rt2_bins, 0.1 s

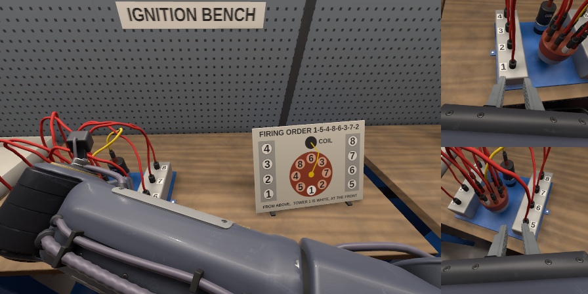R 292 234 1123, 60 34 -72, 44 -89 -6, 23. L 268 554 1051, 70 -9 -71, -12 -99 1, 28. Base. Camera 58 1 1433, 80 1 -60, 1 -100 0

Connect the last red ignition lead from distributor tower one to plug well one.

0 127 133 125 127 126 124 202 126 128 127 128 129 128 190 128 128 128
